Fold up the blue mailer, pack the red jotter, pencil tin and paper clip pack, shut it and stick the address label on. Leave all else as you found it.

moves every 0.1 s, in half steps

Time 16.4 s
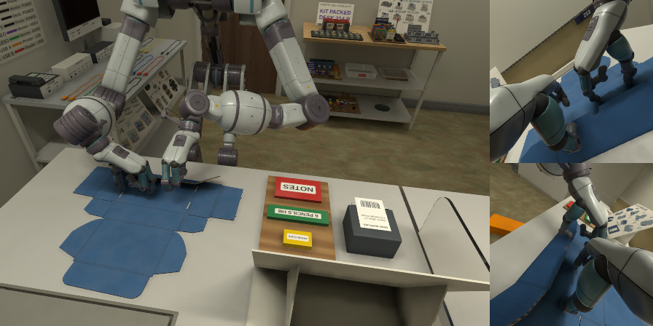C538 R425665428500600499598500482047t518510653i521601654m509554590e371647529 L456661429497598480516520597026t524474632i525410635m508445593e567638506

hold
hold
Rm500500501
Lt509499505
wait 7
Lt509498505
hold
hold
hold
hold
Lt508498504
hold
hold
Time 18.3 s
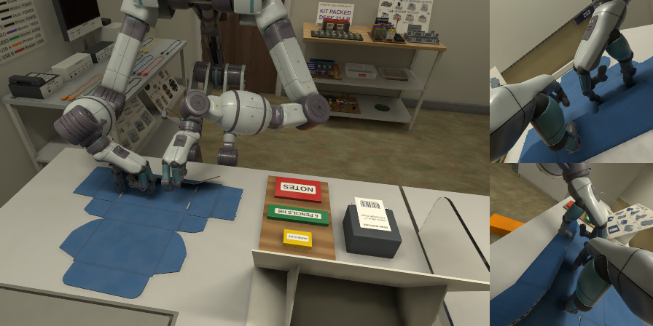C538 R425665428500600499598500482047t518510653i521601654m509554591e371647529 L456662430497598480516520597026t524474631i525410635m508445593e567638506

Lt508498504
hold
hold
Lt508498505
hold
hold
hold
hold
hold
hold
hold
Lt508499505
hold
hold
hold
hold
hold
hold
Lt508499506
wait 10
Lt507499505
hold
hold
L500512503492502501500
L505486525485506503500
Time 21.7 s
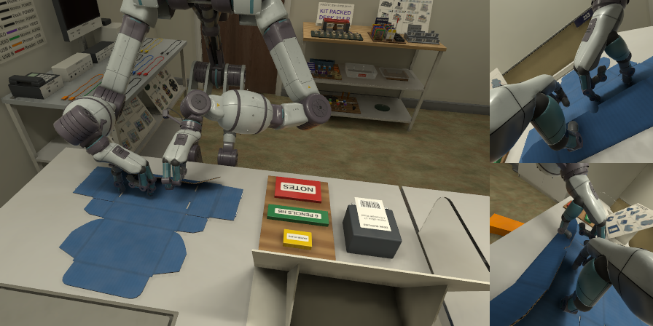C538 R425665428500600499598500482047t519510653i522601654m509554591e371647529 L456660431496597477517523596024t528472634i525410635m508445593e568638507

L514470553486508501500e544494531
L523462576494510501500t501500501e554484526
L530464574509524495500t499500500e568458509
L533472561522542489500t495501498e577430491
L528480538528554484500t494501498e574414473
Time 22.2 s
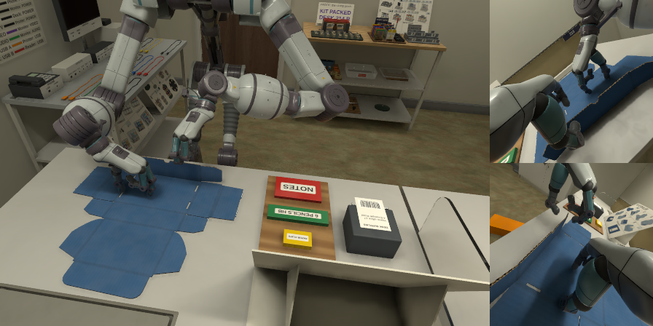C538 R425665428500600499598500483047t520510653i522601654m509554591e371647529 L463650449495598482541518590025t528473635i525410635m508445593e584629511

L521492525530562483500t495501498e559412463
L517494517527566483500
L516496516526566485500
L516498516521568487500
L516502516516570493500
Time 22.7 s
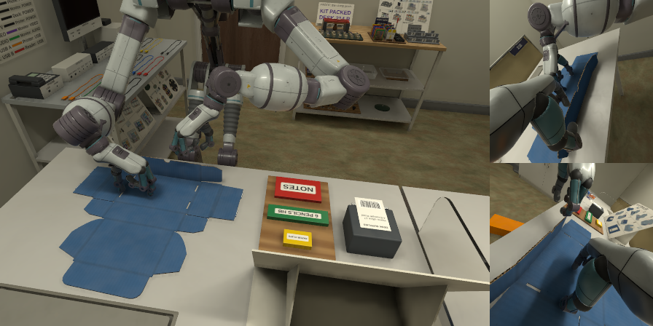C538 R425665428500600499598500483047t520510653i522601654m509554591e371647529 L469649455507600501586494551026t525473633i525410635m508445593e594609501

L517506517510570498500
L520508517506570499500
L520508517504572501500
L519512515503572505500
L517522511504566517500
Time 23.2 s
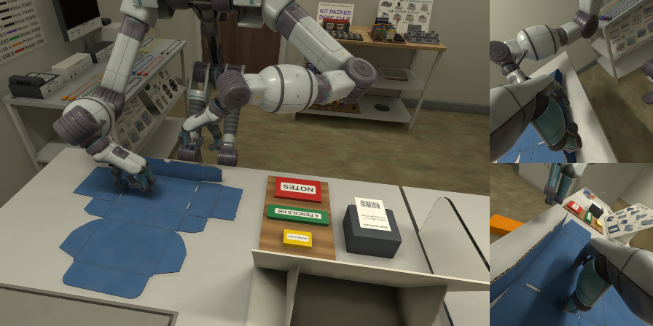C538 R425665428500600499598500483047t520510653i522601654m509554591e371647529 L473650461505600498599495488026t525473633i525410635m508445593e597602499

L515534510510556529500
L513542506514540540500
L508542499516526544500
L505532497513514531500
hold
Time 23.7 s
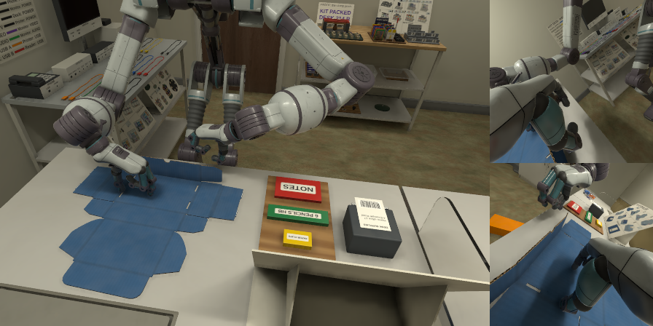C538 R425665428500600499598500483047t520509653i522601654m509554591e371647529 L475657463475596510589527462026t524474633i525410635m508445593e600608507

L498508496503500503500
hold
hold
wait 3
L498506493
L498508493
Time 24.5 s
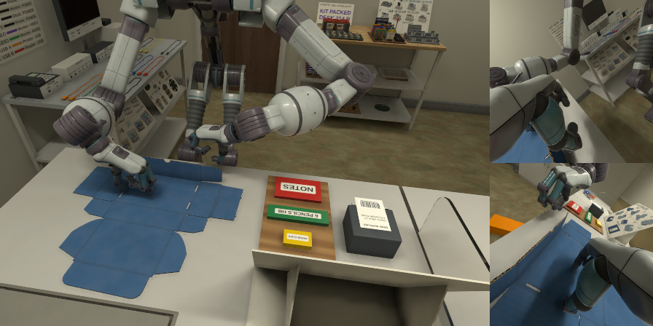C538 R425665428500600499598500483047t520510653i522601654m509554591e371647529 L475658462475596510589527463026t524474633i525410635m508445593e599609507

hold
hold
L499504494
hold
L500504482500506500500
L499506457500512500500
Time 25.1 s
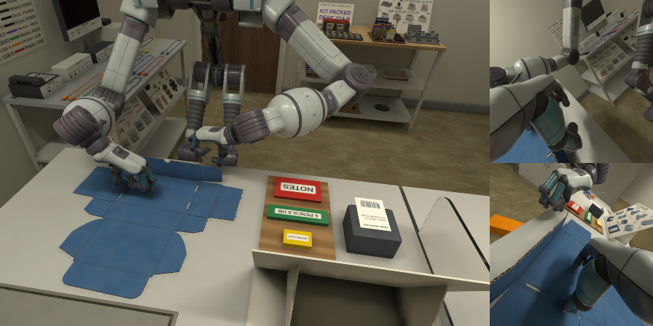C538 R425665428500600499598500483047t520510653i522601654m509554591e371647529 L475658460475596511587527460026t525474633i525410635m508445593e598609506

L498508439501518498500e458504453
L499510432500520497500
L494508435498526496500
L483508445498538493500
L466504462496538492500t499501500
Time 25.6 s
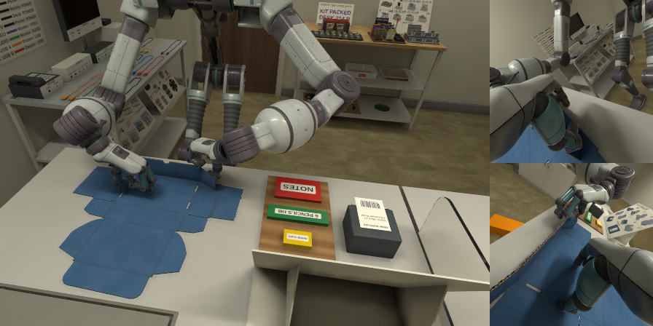C538 R425665428500600499598500483047t520509653i522601654m509554591e371647529 L473660445480597515575525438026t525474633i525410635m508445593e583611492

L447498482496528492500
L436496499495514493500
L433500509497502495500e461502475
L436508512498496496500t499499499
L440512510497494497500t499499499
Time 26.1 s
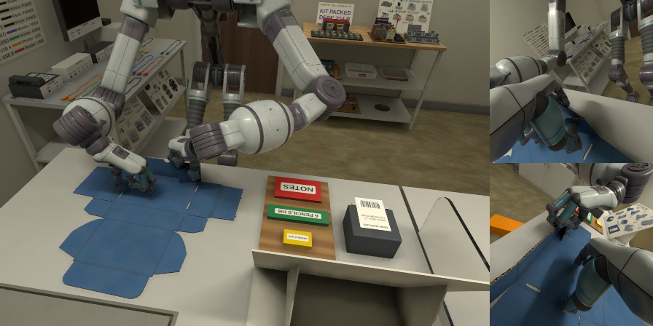C538 R425665428500600499598500483047t520509653i522601654m509554591e371647529 L458659447486598514571519433027t524475633i525410635m508445593e570612483

L452512507t499499499
L479508501500496500500t500499499
L511504493502500501500
L544502484503506503500i499500500
L566496477503508503500
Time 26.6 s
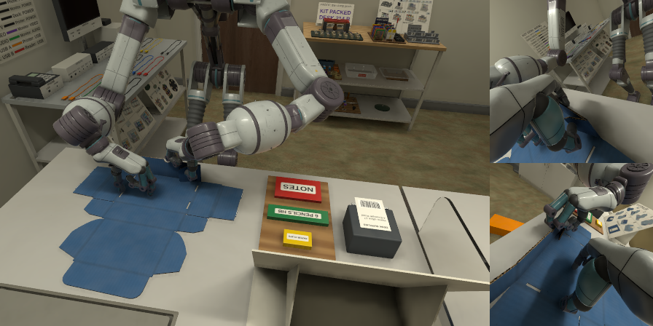C538 R425665428500600499598500483047t520510653i522601654m509554591e371647529 L459660447486598514570520432026t523474632i525409635m508445593e568613483

L576486474e545476511
L574472473502492501500t501499501e555468514
L568460468501480498500t501500501
L566464458500472497500
L568482452498466496500
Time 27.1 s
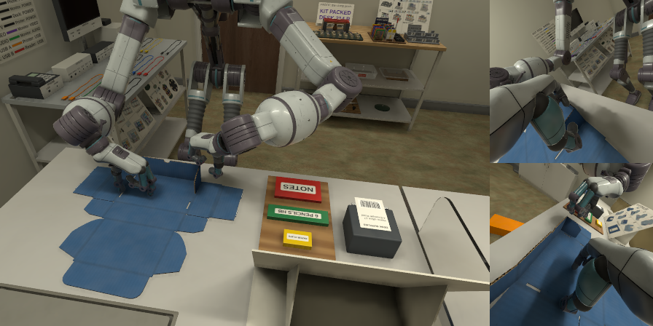C538 R425665428500600499598500483047t520510653i522601654m509554591e371647529 L478651438484598511580519443026t524474633i525410635m508445593e583606488

L570504449498462496500
L570520446498464496500
L563534446498466493500e537486528
L557544446498468493500e529490521
L553546451498472493500
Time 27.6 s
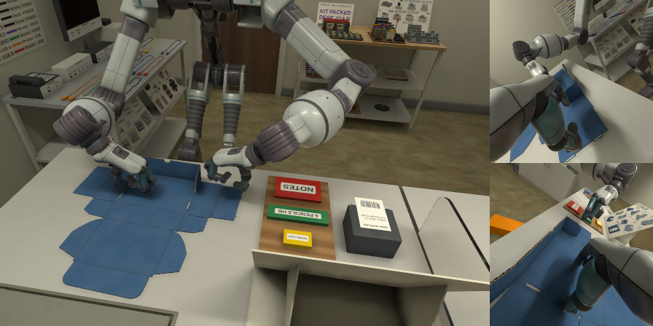C538 R425665428500600499598500483047t520510653i522601654m509554591e371646529 L496657425487599505595514471026t524474633i525410635m508445593e594602496

L546544457498478493500
L532530467497484495500
L515518481
L505508491498496499500
hold
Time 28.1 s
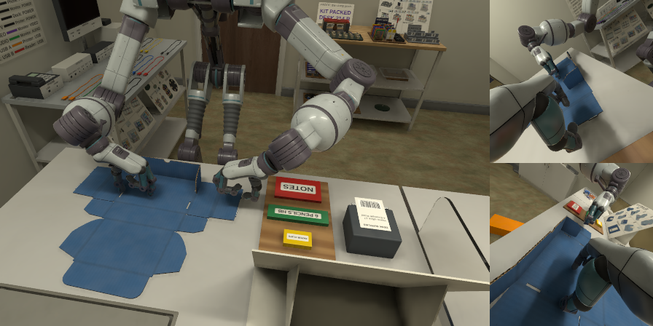C538 R425665428500600499598500483047t520509653i522601654m509554591e371647529 L502662420490599502598510481026t524474633i525410635m508445593e596602498

hold
hold
L494528498
L488548498
L490552500
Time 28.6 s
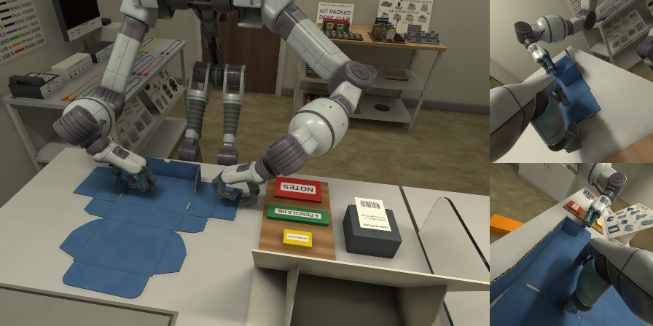C538 R425665428500600499598500483047t520509653i522601654m509554591e371647529 L500668420490599502598511481026t524474633i525410635m508445593e595605498

L494540495
L490524497
L482512500
L476512501e492500494
L477510499502500501500
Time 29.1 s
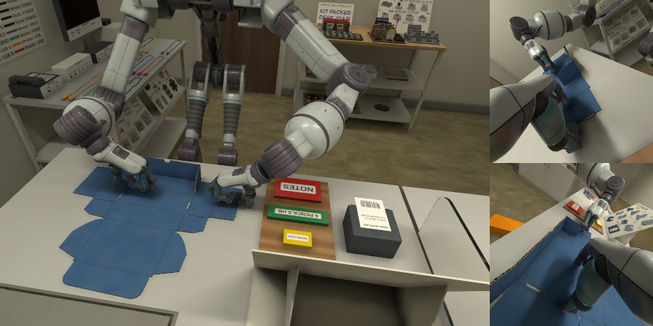C538 R425665428500600499598500483048t520509653i522601654m509554591e371647529 L498670420491600501598509481027t525475633i525410635m508445593e593606498

L482506500502500507500
L487504500504500514500t498498500
L491500498507500526500
L494494498508502535500t499496498
L494490498508502540500
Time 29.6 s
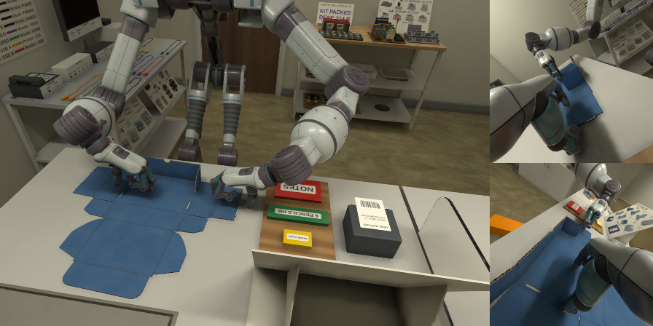C538 R425665428500600499598500483048t520509653i522600654m509554591e371647529 L497668421472596505594528481030t525478635i525410635m508445593e593609500

L494484498508500543500t499494497
L491476498508500538500t498493497
L484472500507500532500t498492496e492520509
L474470500505502525500
L467470502505502519500t499493498
